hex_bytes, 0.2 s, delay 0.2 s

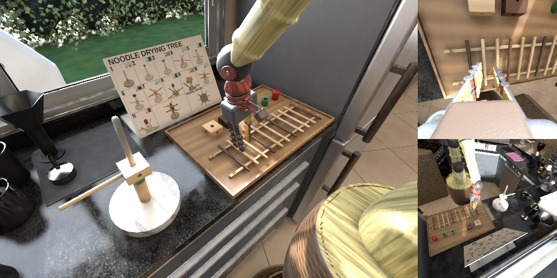R 105 459 504, 18 97 14, 76 -23 61, 28. Camera 536, -1 67 75, 100 1 0

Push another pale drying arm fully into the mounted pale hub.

7FB8057FE800800800CA4
